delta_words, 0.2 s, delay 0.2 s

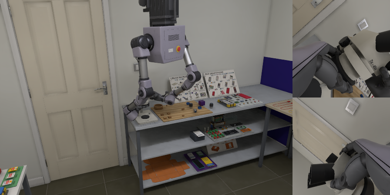R -22 620 1860, -93 -11 -35, -33 -19 93, 73, tips 15 4 124, 25 94 125, 5 91 125, -12 42 56, -28 40 51. L -56 711 1845, 82 -3 57, 58 1 -82, 84, tips 14 0 125, 25 -100 126, 5 -98 126, -15 -94 121, -38 -92 108. Base. Camera 1639, -2 33 94, 100 5 0

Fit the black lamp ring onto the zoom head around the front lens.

R right 0 tipaway 0 close 15t503547490i498474499m500477496r500500500l500500501 L right 2 up 2 away 1 ccw 20 close 15t505459497i501517503m499522498r500500500l499499499 B500500500
